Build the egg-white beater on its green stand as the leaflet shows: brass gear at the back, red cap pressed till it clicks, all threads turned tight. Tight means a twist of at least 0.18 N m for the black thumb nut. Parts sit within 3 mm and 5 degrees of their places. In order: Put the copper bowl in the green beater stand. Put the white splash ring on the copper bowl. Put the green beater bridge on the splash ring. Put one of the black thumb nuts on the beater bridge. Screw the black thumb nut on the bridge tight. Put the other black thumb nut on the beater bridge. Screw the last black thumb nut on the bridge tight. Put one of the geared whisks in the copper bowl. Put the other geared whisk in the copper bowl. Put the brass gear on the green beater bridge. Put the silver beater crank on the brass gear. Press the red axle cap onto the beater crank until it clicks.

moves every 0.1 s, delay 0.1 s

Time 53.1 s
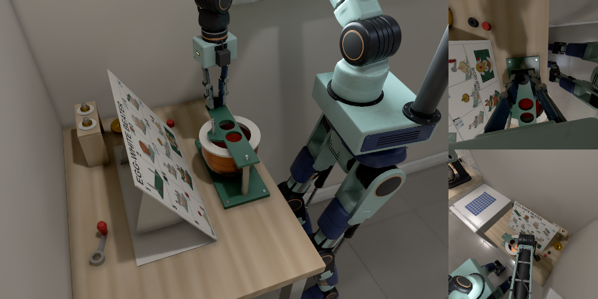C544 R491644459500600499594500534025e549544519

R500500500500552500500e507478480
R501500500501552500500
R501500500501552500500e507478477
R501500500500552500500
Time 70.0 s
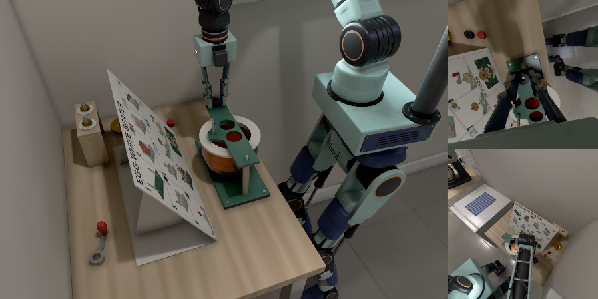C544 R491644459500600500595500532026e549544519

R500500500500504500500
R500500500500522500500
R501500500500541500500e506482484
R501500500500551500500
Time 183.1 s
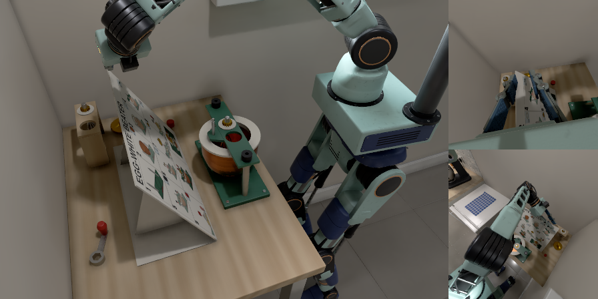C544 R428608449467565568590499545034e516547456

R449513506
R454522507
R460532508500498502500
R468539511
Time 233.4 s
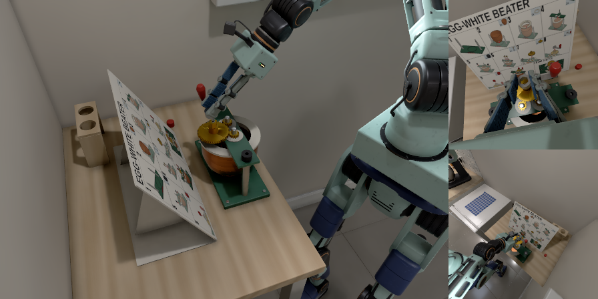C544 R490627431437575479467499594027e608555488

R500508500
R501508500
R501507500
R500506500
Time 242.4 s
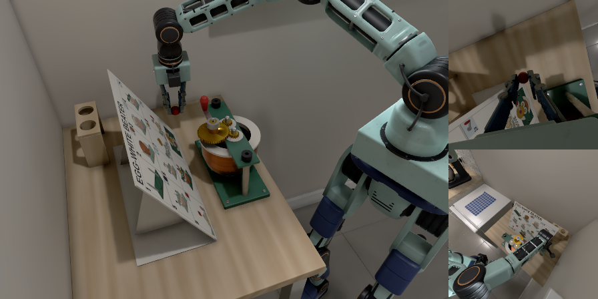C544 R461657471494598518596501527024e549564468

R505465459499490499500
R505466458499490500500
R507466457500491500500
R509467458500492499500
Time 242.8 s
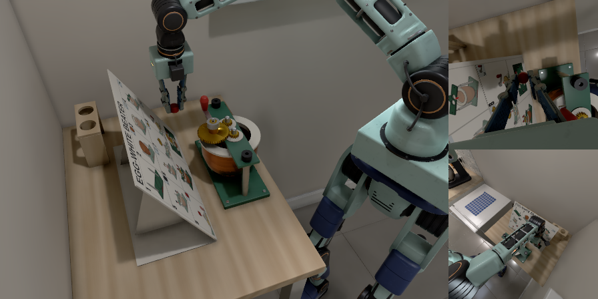C544 R463642453491598517591501541024e552553462

R513468459499494499500
R519470460
R529474466
R537478471
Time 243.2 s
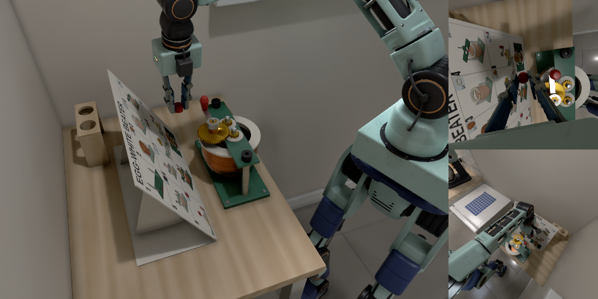C544 R471629436490598516589502546024e558543457

R543487481e531472494
R543496488
R533502493
R520505497
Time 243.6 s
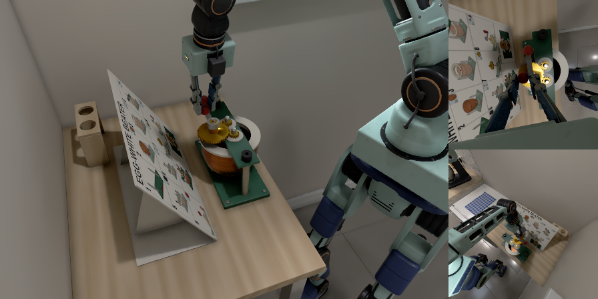C544 R488626429490598516589502546024e571532455

R509505499
hold
hold
hold
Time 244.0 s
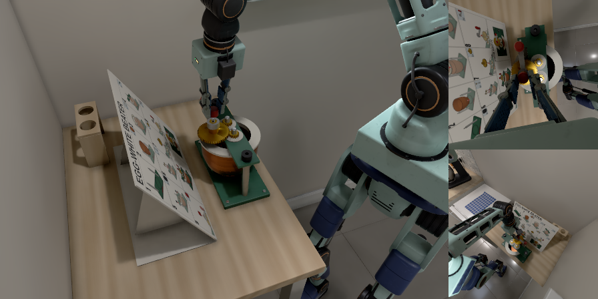C544 R491627429491598515589501546024e572532455

hold
R500501500
R500503500
R500506500
R500507500
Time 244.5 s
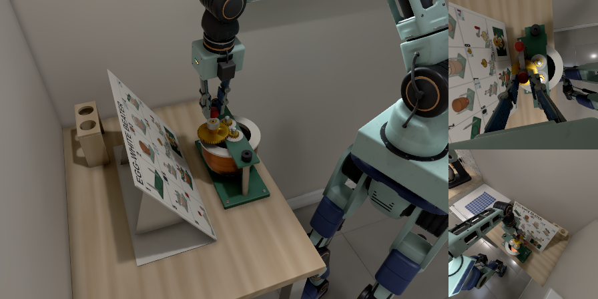C544 R491628429491598516589501545024e571532455

R500507500
R499507500
R499507500
R500507500
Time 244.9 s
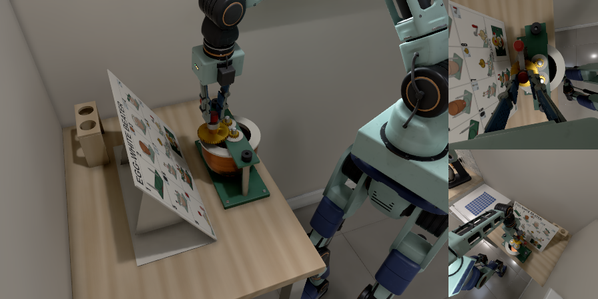C544 R490632429491598515589501546024e570533456

R501506500
R501506500
R500507501
R500507501
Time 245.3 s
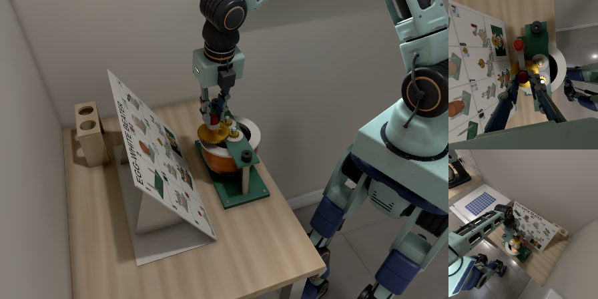C544 R490633429490598516589501546024e570534456

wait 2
R500504501
R500501501
R500499501
R500496500
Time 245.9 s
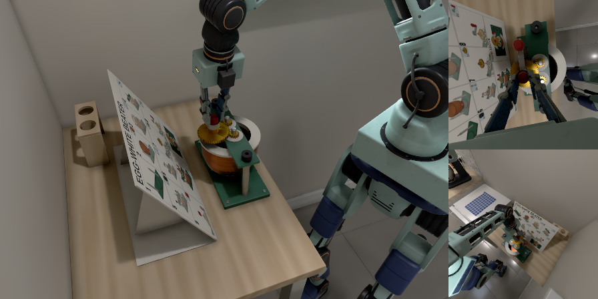C544 R490633429491598515589501546024e570534456

hold
hold
R500498500
R500499500500500500512
hold
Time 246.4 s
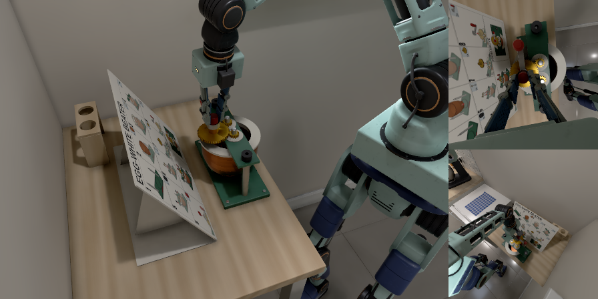C544 R490633429491598515589501546024e570534456

hold
hold
R501500500
R501493500
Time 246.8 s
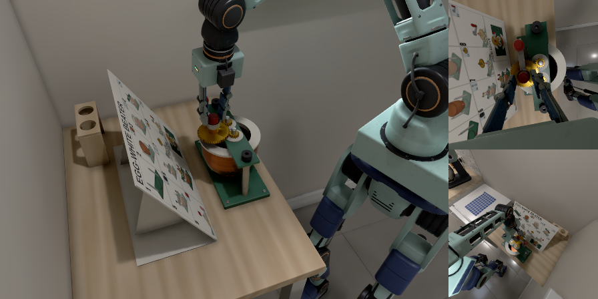C544 R490632429491598515589501546036e570534456

R501485499500500500503
R505478490
R511475480501500500507
R516474472
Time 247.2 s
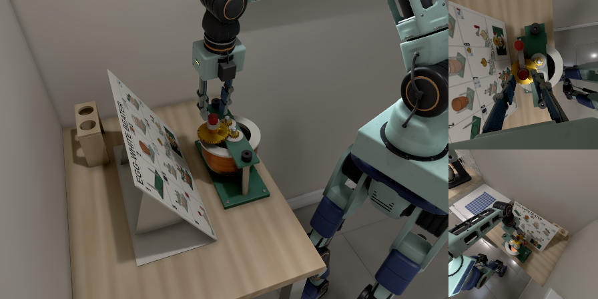C544 R492625426491598515589501546041e574530453

R519475467500500500505
R517480470
R514484476
R509489483
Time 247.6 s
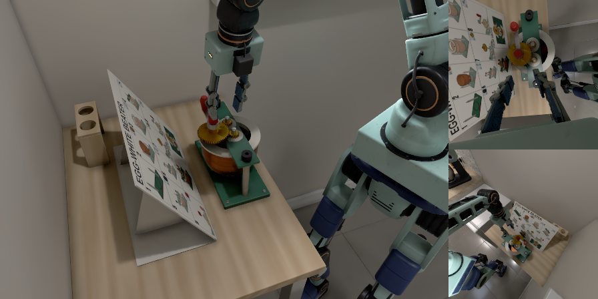C544 R499615413490598516589502546049e579524446

R506493490
R502497495
hold
hold
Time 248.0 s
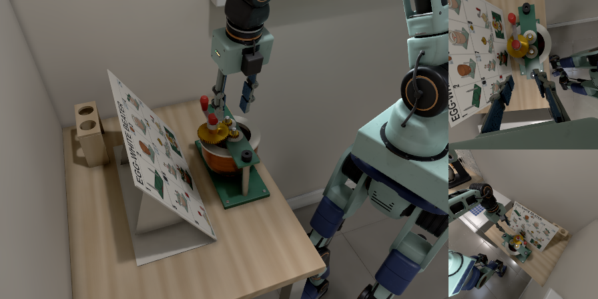C544 R502612409490598516589501546049e580523445

hold
hold
hold
hold
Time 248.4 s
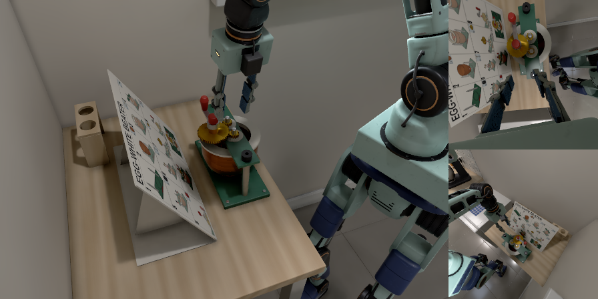C544 R501613409491598516589501546049e579523445

hold
hold
hold
hold
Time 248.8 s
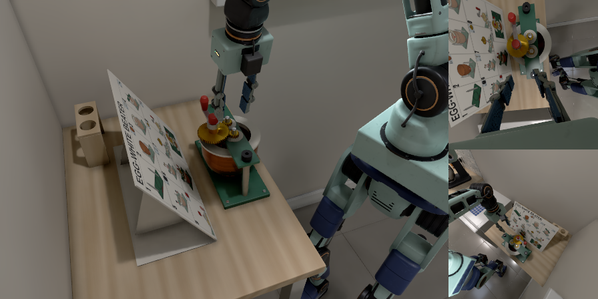C544 R501613409491598515589501546049e579523445

done
